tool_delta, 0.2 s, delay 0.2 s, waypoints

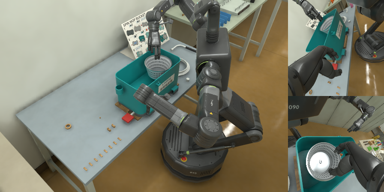R 78 873 1238, 0 100 -1, 5 -1 -100, 63, tips 15 7 124, 24 83 125, 6 87 125, -10 40 66, -21 39 59. L 26 923 839, 0 100 0, -10 0 -100, 40, tips 15 -19 125, 24 -74 125, 6 -74 125, -10 -40 66, -21 -39 59. Base. Camera 1848, 0 71 71, 100 0 0

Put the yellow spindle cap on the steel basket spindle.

R452430486501501511488t500507500i500497500m500494500r500500500l499499500 L499500500499501502499t500500500i500501500r500500500l500499499 B500499500
